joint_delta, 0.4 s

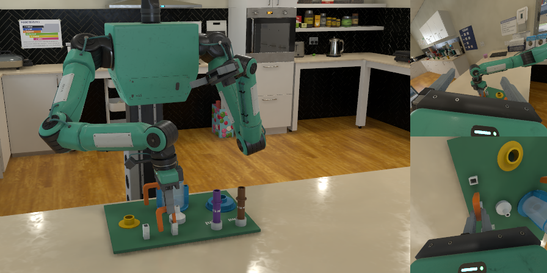R joints 56 21 -57 76 -123 94 138, 678 -126 975, 2 8 -100, -100 8 -1, 13. L joints 21 15 -10 139 -122 68 -34, 489 59 1297, 52 -85 -7, -78 -45 -43, 110. Torso joints 787. Base. Camera 1792 -449 1515, -90 34 -28, 36 93 0

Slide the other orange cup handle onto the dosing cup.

R537510488554539544388487 B500500500
